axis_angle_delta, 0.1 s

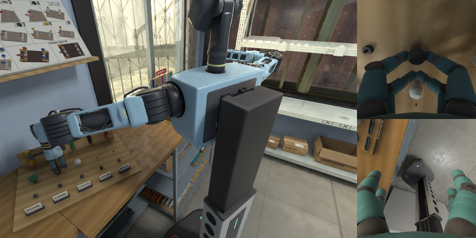R 347 -300 271, 0 0 -100, -68 -73 0, 112, tips 19 -66 131, 19 66 131, -19 66 131, -19 -66 131. L 465 556 39, 0 0 -100, 100 -1 0, 22, tips 19 19 131, 19 -19 131, -19 -6 126, -19 6 126. Base. Camera -352 451 676, 69 -50 -52, -59 -81 0

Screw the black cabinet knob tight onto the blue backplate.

right position: 0.0 0.0 0.0; index: 0.0 0.0 0.0; middle: 0.0 0.0 0.0; ring: 0.0 0.0 0.0
left position: 0.0 0.0 1.3; gripper: 0.7; thumb: 0.0 -1.4 -0.5; index: 0.0 2.1 -0.8; middle: 0.0 0.6 -0.3; ring: 0.0 -0.6 -0.3
base: 0.0 0.0 0.0
